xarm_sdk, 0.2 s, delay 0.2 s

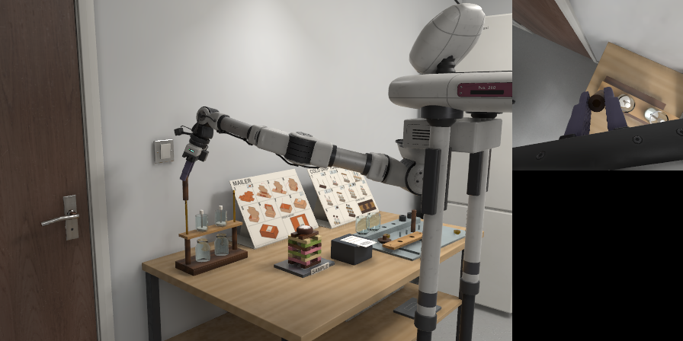R 908 368 1126, 32 24 -92, 60 -80 0, 19. Base. Camera -399 1339 1419, 69 -70 -17, -71 -70 -1
arm.set_servo_cartesian([907.6, 368.1, 1125.8, 180.0, -23.8, 36.8])
arm.set_gripper_position(148)
base.move(0.0, 0.0, 0.0)

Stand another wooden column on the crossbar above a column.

arm.set_servo_cartesian([907.6, 368.1, 1110.0, 180.0, -23.7, 36.8])
arm.set_gripper_position(4)
base.move(-0.2, -0.2, 0.0)
